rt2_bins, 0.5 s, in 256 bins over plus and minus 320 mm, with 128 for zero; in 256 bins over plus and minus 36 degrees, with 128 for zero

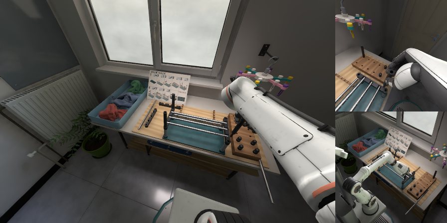R 492 -68 311, 38 3 -93, 13 -99 2, 12, tips 21 49 176, 33 82 178, 9 83 178, -14 61 80, -31 59 72. Base. Camera 19 181 731, 70 21 -68, 29 -96 0

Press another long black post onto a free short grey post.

0 125 130 122 127 129 127 255 128 128 128 128 128 128 128 128 128 128 128 128 128 128 128 128 128 128
